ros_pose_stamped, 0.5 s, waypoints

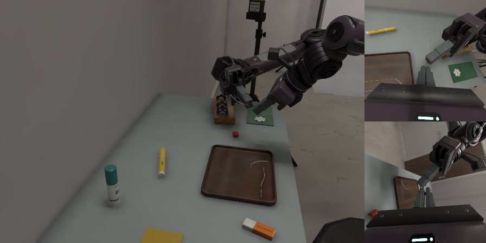R 583 140 134, -43 89 -17, 11 23 97, 4. L 553 161 125, 59 -29 -76, -26 -95 16, 1. Camera 591 947 462, 19 -87 -44, -98 -22 0
right_pose: {position: {x: 0.5829, y: 0.1399, z: 0.1338}, orientation: {x: 0.094, y: -0.758, z: -0.612, w: 0.208}}
right_gripper: {position: 0.0041}
left_pose: {position: {x: 0.5530, y: 0.1610, z: 0.1252}, orientation: {x: 0.932, y: -0.098, z: 0.326, w: 0.121}}
left_gripper: {position: 0.0007}

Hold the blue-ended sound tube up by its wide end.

right_pose: {position: {x: 0.5837, y: 0.1394, z: 0.1333}, orientation: {x: 0.096, y: -0.757, z: -0.611, w: 0.209}}
right_gripper: {position: 0.0054}
left_pose: {position: {x: 0.5550, y: 0.1614, z: 0.1312}, orientation: {x: 0.967, y: -0.104, z: 0.155, w: 0.174}}
left_gripper: {position: 0.0049}
